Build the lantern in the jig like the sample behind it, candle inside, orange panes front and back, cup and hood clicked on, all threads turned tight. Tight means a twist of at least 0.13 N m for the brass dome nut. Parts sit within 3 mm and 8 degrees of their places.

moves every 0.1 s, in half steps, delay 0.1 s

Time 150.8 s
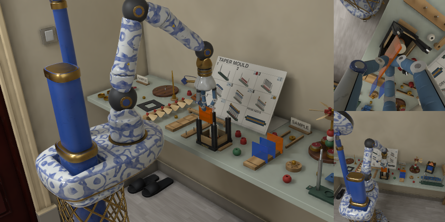C525 R531678630498600501575501566000t500492646i506504645m494504645e472565609

R500510500t500523485i485482485
hold
hold
hold
R500512500
R500526500i485481486m516483486
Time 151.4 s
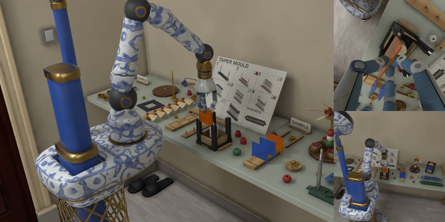C525 R531680630498600501576501566000t500492646i506504645m494504645e473566610

R500542500
R500554500
R500554500
R499544499
R499530499499500499500
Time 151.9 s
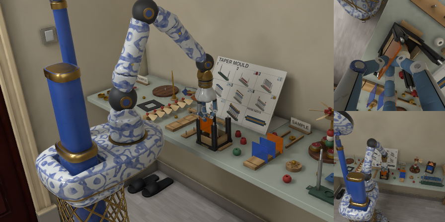C525 R531692630498600501576501566000t500491646i506504646m494504645e482569613

R499520499t500518489i487489490m512487490
R500510500t500506497i496495497m504495497
Rt500499500i501500500m499500500
R500500500t500499500i501500500m499500500
Rt500499500i502500500m499501500
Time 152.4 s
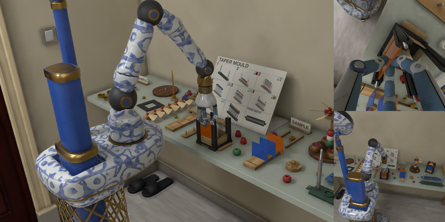C525 R531696630498600500576501566004t500489647i507506646m492506646e483570614

Rt500498499i502500499m498501499
Rt500496499i504501499m496501499
Ri504501500m496501500
Rt500498500i504501500
Ri502500500m499500500
Ri500500501
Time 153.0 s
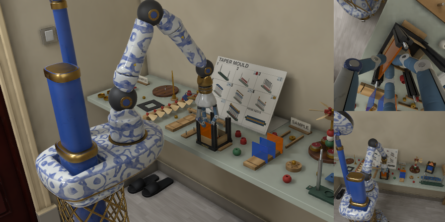C525 R530696630498600500576501566012t500485646i511507645m489507645e483570614

Ri499500500m501500500
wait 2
R500486500i501500500
R501470499
R503448497m499500500
R509434495t500497500i504502501m495502501
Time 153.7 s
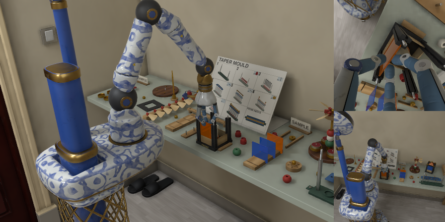C525 R531692630499600500576501566011t500485646i511507646m489507645e479568612

R521432484t500493500i507504501m492504501
R536444474
R555468462
R568496453i502501500
R581522444
